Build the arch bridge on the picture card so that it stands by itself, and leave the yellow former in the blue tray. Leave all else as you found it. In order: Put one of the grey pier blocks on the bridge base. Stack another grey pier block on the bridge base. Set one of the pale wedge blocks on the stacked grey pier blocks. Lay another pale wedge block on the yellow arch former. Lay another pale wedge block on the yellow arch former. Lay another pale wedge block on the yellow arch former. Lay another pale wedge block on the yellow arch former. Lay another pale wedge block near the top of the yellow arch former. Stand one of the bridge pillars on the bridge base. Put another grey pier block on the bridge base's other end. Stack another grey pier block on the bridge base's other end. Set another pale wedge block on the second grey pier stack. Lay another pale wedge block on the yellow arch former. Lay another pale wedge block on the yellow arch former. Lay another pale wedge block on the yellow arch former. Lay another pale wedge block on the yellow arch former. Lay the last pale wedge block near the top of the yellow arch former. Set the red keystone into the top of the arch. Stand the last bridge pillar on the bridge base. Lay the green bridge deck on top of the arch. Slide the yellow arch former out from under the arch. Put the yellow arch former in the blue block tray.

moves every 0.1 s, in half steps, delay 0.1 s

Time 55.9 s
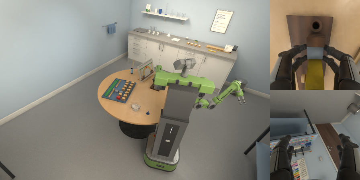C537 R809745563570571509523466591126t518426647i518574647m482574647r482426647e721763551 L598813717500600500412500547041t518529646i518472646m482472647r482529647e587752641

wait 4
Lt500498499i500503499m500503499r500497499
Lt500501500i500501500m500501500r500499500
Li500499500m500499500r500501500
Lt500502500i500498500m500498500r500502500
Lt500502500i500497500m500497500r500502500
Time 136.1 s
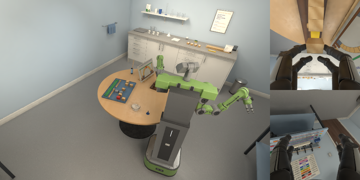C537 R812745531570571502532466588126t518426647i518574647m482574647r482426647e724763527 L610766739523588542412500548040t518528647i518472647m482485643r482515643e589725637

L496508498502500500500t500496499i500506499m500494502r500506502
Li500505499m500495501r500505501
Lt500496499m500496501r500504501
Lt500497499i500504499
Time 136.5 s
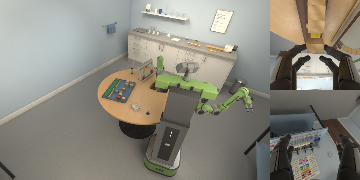C537 R812745531570571502532466588126t518426647i518574647m482574647r482426647e724763527 L610770740522588543412499548041t518528647i518471647m482478646r482522646e589728637

Lm500498500r500502500
L496500496t500496499i500506499m500500499r500500499
L494500495t500493499i500510498m500504499r500496499
Lt500490497i500515496m500509497r500491497
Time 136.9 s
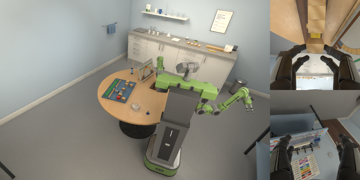C537 R812745531570571502532466588126t518426647i518574647m482574647r482426647e724763527 L610770740522588543412499548041t518529647i518471647m482476646r482524646e589728637

Lt500488497i500518495m500511497r500489497
Lt500490498i500515497m500506499r500494499
Lt500493499i500511498m500499501r500501501
L498504498t500495499i500508498m500493502r500507502
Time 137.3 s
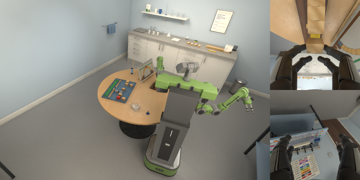C537 R812745531570571502532466588126t518426647i518574647m482574647r482426647e724763527 L610770740522588543412499548040t518528647i518472647m482486643r482515643e589728637

L498516498500502498500t500496499i500507499m500493502r500507502
L498526498t500496499i500506499m500494502r500506502
L496528498t500496499i500505499m500496501r500504501
L496522498502500498500t500497499m500497500r500503500
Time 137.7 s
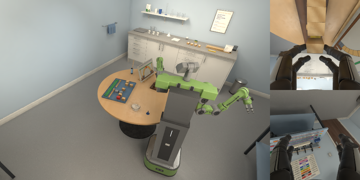C537 R812745531570571502532466588126t518426647i518574647m482574647r482426647e724763527 L610773740523587542412500548041t518528647i518471647m482479646r482522646e588730637

L496518498i500504499m500497500r500503500
L496514496e498518502
L497510494t500495499i500507498m500502500r500498500
L497508494t500491498i500513497m500507498r500493498
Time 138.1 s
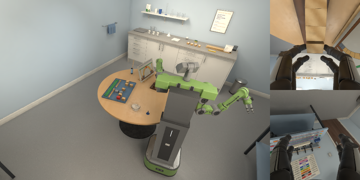C537 R812745531570571502532466588126t518426647i518574647m482574647r482426647e724763527 L610777740524587543412500548041t518529647i518471647m482476646r482525646e588734636

Lt500488497i500517495m500512497r500488497
Lt500489497i500516496m500509497r500491497
Lt500492498i500512497m500502500r500498500
Lt500494498i500510498m500496501r500504501
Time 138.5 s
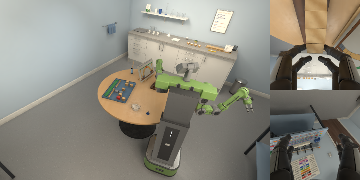C537 R812745531570571502532466588126t518426647i518574647m482574647r482426647e724764527 L609778739524587543412500548040t518528647i518472647m482485644r482515643e588736636

Lt500497499i500505499m500497501r500503501
Lt500499500i500501500m500501499r500499499
Lt500501500i500499500m500501499r500499499
Lt500501500i500498500
Lt500502500i500498500m500498500r500502500
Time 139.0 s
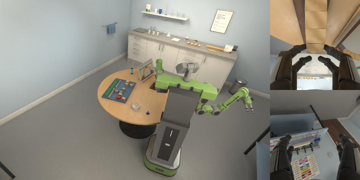C537 R812745531570571502532466588126t518426647i518574647m482574647r482426647e724764527 L609778739524587543412500548044t518530647i518470647m482484643r482516643e588736636

Lt500502500i500497500m500497501r500503501
Lt500506500i500494500m500486502r500513502
Lt500505500i500496500m500485503r500514503
Lt500502500i500498500m500487502r500513502
Lm500493501r500508501
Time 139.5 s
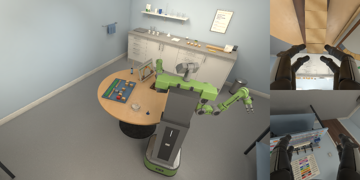C537 R812745531570571502532466588126t518426647i518574647m482574647r482426647e724764527 L609778739524587543412500548053t518535647i518465647m482474645r482526645e588736636

Lm500496501
hold
hold
L495484493m500499500
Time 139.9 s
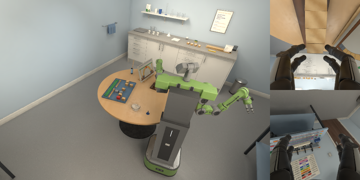C537 R812745531570571502532466588126t518426647i518574647m482574647r482426647e724764527 L609778739524587543412500548053t518534647i518465647m482466647r482534646e588736636

L493466487t500497500i500503500m500504500r500498501
L492446479498502500500t500491500i500509500m500509500r500492501
L497440468t500488500i500513500m500513500r500488501
L517448450494504503500t500492500i500509500m500508500r500491500
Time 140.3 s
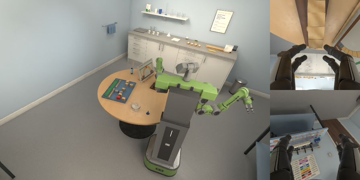C537 R812745531570571502532466588126t518426647i518574647m482574647r482426647e724764527 L609770736524587543413500549043t518529647i518470647m482471647r482530647e587734635

L542468428487508507500t500491497i500514496m500514496r500486496
L557476418485510510500t500498500i500503500m500503500r500497500
L559480416483510510500t500493498i500510497m500510497r500490497
L555482419483510510500t500485494i500521491m500521491r500478491
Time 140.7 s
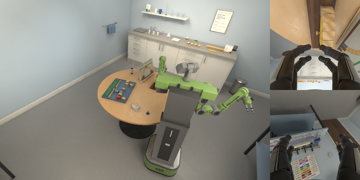C537 R812745531570571502532466588126t518426647i518574647m482574647r482426647e724764527 L618763722522591535415500553023t518520646i518481646m482482646r482519646e592734629

L550484427485510508500t500499500i500503500m500502500r500497500
L538488442487508507500t500506503i500492503m500491503r500508503
L527492459m500487505
L512496479494502501500
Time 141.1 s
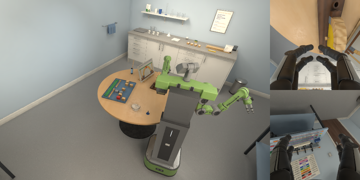C537 R812745531570571502532466588126t518426647i518574647m482574647r482426647e724764527 L627760708518595526418500558017t518518646i518485645m482485645r482515645e598732623

L503500492t500501500
hold
hold
hold
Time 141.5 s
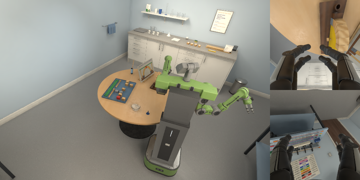C537 R812745531570571502532466588126t518426647i518574647m482574647r482426647e724764527 L629760707518595524419500558024t518520646i518480646m482481646r482519646e599731623

B498501498
B495504495
B492508492
B489511489
B485514486
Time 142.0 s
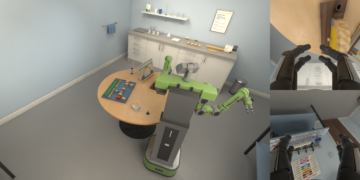C537 R811745527570571501533466588126t518426647i518574647m482574647r482426647e722764525 L630761705518596524420500559024t518520646i518480646m482481646r482519646e598730622

B482517483
B479521480
B476524476
B473527473
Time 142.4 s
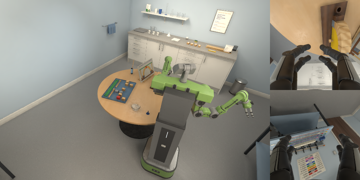C537 R801745513570571498537466586126t518426647i518574647m482574647r482426647e713764515 L629760700519596523423500563024t518520646i518480646m482481646r482519646e594731618

B470529470
B467532468
B464535465
B462537463
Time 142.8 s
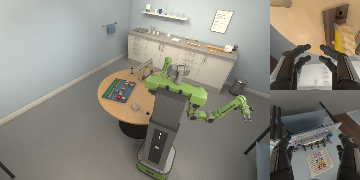C537 R784745490570571492545466583126t518426647i518574647m482574647r482426647e696764500 L629761691521596521428500570024t518520646i518480646m482481646r482519646e586730612

B460540460
B458542458
B456544456
B455546455
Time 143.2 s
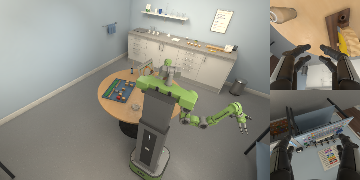C537 R757745461568571484554466577126t518426647i518574647m482574647r482426647e672764481 L627760679523596518437500578024t518520646i518480646m482481646r482519646e576730606

B453548453
B451550451
B450551449
B449553448
